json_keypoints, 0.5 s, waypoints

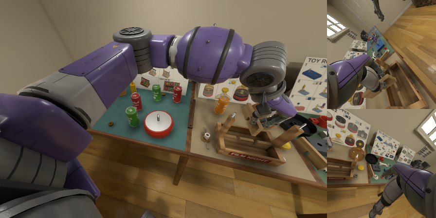R 449 -320 268, 0 0 -100, 98 -17 0, 96, tips 15 -12 123, 21 106 124, 4 106 125, -13 107 122. L 537 -55 196, 20 7 -98, -48 88 -3, 7, tips 15 -34 125, 24 -56 126, 6 -57 125, -10 -43 56. Base. Head 38 45. Camera 166 51 480, 56 44 -70, 62 -78 0
{"right": {"points": [448.2, -319.5, 388.5, 391.6, -309.5, 268.2, 505.8, -329.7, 268.7], "thumb": [14.9, -12.1, 123.1], "index": [21.1, 105.7, 124.2], "middle": [4.0, 106.3, 125.3], "ring": [-12.5, 106.7, 121.6]}, "left": {"points": [512.2, -63.4, 313.1, 530.1, -42.7, 195.5, 543.1, -66.7, 196.4], "thumb": [14.9, -34.3, 124.6], "index": [24.4, -55.8, 126.0], "middle": [6.4, -57.3, 125.3], "ring": [-9.9, -42.9, 56.0]}, "base": [0.0, 0.0, 0.000], "head": [0.671, 0.780]}

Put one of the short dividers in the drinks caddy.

{"right": {"points": [448.2, -319.5, 388.5, 391.7, -309.5, 268.2, 505.9, -329.7, 268.7], "thumb": [14.9, -12.0, 123.1]}, "left": {"points": [515.6, -74.5, 217.1, 535.9, -57.4, 99.6, 545.4, -75.0, 100.4], "thumb": [16.7, -48.1, 120.5], "index": [22.2, -48.1, 123.9], "middle": [5.6, -52.3, 123.4], "ring": [-9.9, -42.1, 56.5]}, "base": [0.0, -0.1, 0.000]}
